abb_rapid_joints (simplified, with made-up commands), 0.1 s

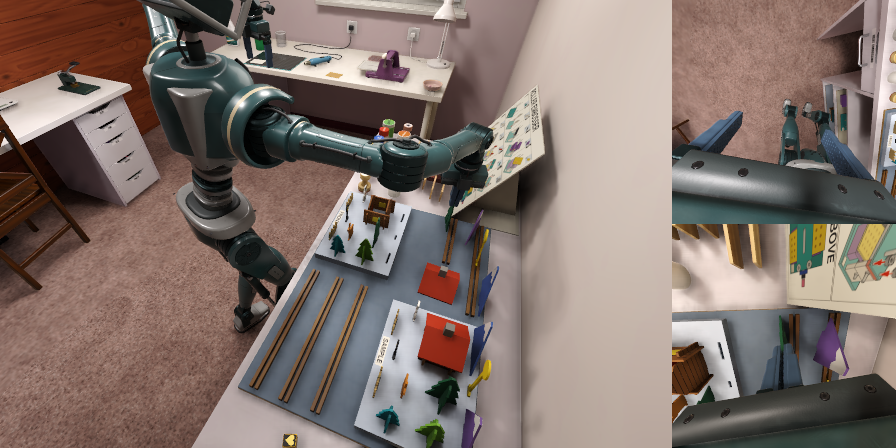R joints 99 74 -110 78 -85 79 -34, 448 -529 974, 0 0 -100, 59 -81 0, 2. L joints -19 129 42 120 130 -85 49, 338 243 1201, 0 0 -100, 0 -100 0, 110. Torso joints 454. Base. Camera -296 -812 1601, 49 51 -71, 73 -69 0
T_ROB_R: MoveAbsJ [98.9,74.2,-110.3,77.6,-84.8,79.0,-33.9], v10, fine, tool0;
T_ROB_R: g_MoveTo 2.4;
T_ROB_L: MoveAbsJ [-18.7,129.2,42.1,119.9,130.4,-85.5,49.2], v10, fine, tool0;
T_ROB_L: g_MoveTo 110.0;
Set_torso [453.5];
Set_base [0.0,0.0,0.0];

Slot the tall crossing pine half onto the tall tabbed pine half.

T_ROB_R: MoveAbsJ [102.0,77.3,-108.9,82.5,-86.2,83.2,-25.8], v200, fine, tool0;
T_ROB_R: g_MoveTo 0.2;
T_ROB_L: MoveAbsJ [-18.6,129.2,42.1,120.0,130.4,-85.5,49.3], v10, fine, tool0;
